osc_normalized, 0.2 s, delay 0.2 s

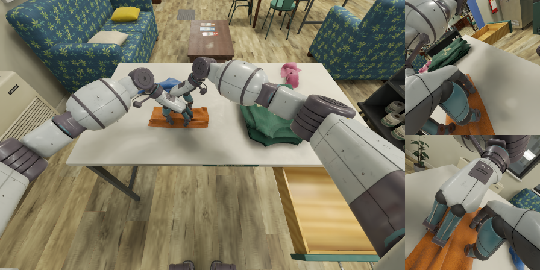R 777 108 822, 0 1 -100, 6 100 1, 46, tips 21 25 153, 30 91 155, 6 91 154. L 689 116 823, 0 -2 -100, 6 100 -2, 46, tips 21 -25 153, 30 -91 154, 6 -91 154. Base. Head 0 55. Camera 191 0 1423, 57 0 -82, 0 -100 0

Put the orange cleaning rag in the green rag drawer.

[0.000, -0.001, 0.005, 0.000, 0.000, 0.000, 0.22, 0.000, 0.000, 0.000, 0.000, 0.000, 0.000, 0.000, 0.000, 0.000, -0.001, -0.001, -0.005, 0.000, 0.000, 0.000, 0.22, 0.000, 0.000, 0.000, 0.000, 0.000, 0.000, 0.000, 0.000, 0.000, 0.000, 0.000, 0.000, 0.000, 0.000]
